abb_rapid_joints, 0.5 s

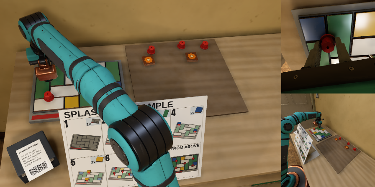R joints -20 28 74 0 78 -158, 873 303 54, 0 0 -100, -3 -100 0, 32. Base. Camera 111 231 884, 54 -24 -81, -32 -95 6
MoveAbsJ [-20.4,27.6,73.7,0.1,78.1,-158.0], vmax, fine, tool0;
g_MoveTo 31.9;
Set_base [0.0,0.0,0.0];

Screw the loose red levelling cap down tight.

MoveAbsJ [-20.4,27.6,73.6,0.2,78.3,-169.2], vmax, fine, tool0;
g_MoveTo 15.9;
Set_base [0.0,-0.1,0.0];
